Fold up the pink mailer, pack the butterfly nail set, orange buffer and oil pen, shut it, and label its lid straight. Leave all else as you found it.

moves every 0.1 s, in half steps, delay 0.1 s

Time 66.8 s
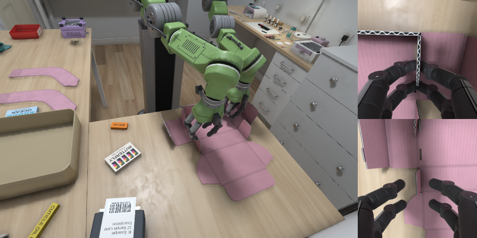C546 R526616350496599510593500537035t518474647i518525647m482526647r482474647e489550411 L566635394500600500592500538000t518506645i518494645m482495645r482505645e553570470

R501548502t500506500i500494500m500495500r500505500
R501558502500498500500r500505500
R502546499t500506500i500494500m500495500r500505500
R501526502t500506500i500494500m500495500r500505500
Rt500506500i500494500m500495500r500505500
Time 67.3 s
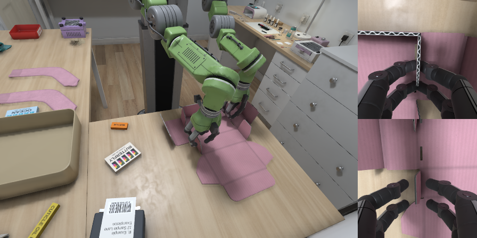C546 R526627350496599510592500538023t518481647i518520647m482521647r482479647e490551409 L566635394500600500592500538000t518506645i518494646m482495645r482505645e552570471

R500500504t500506500i500494500m500495500r500505500
Rt500506500i500494500m500495500r500505500
Rt500506500i500494500m500495500r500505500
Rt500506500i500494500m500495500r500505500
R501498502t500506500i500494500m500495500r500505500
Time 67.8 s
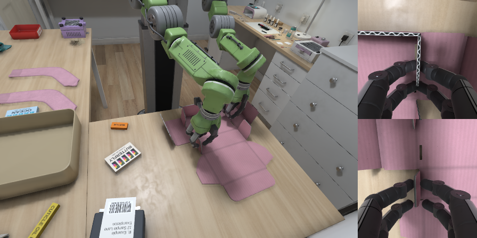C546 R527628350496599510592500538005t518490647i518511647m482514647r482486647e490551409 L566635394500600500592500538000t518506645i518494646m482495645r482505645e552570471

R502498503t500502500i500494500m500495500r500505500
Rt500500499i500499499m500495500r500505500
R500498504m500495500r500505500
Rt500508497i500490496m500494497r500506497
Rt500517492i500477489m500482490r500518490
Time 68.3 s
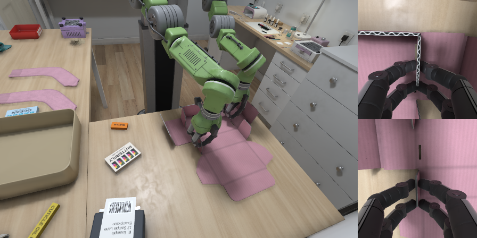C546 R527628350496599510592500538001t518491647i518509647m482508647r482492647e490551409 L566635394500600500592500538000t518506645i518494646m482495645r482505645e552570471

R500498504t500524487i500467481m500471482r500529482
R500498504497500499500t500525485i500465477m500469479r500531479
R498496508488500496500m500470480r500530480e481550535
R493494516476500491500i500466478
R488494523468500486500t500524486r500529481
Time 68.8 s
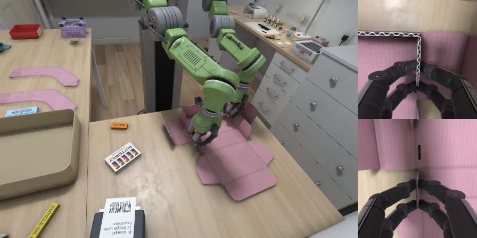C546 R528628350497600507592500538000t518494647i518506647m482507646r482494646e489554412 L566635394500600500592500538000t518506645i518494646m482495645r482505645e552570471

R488494526466500486500
R488496526467500487500
R491498524468502486500
R490502522468500486500
R490504522467500487500
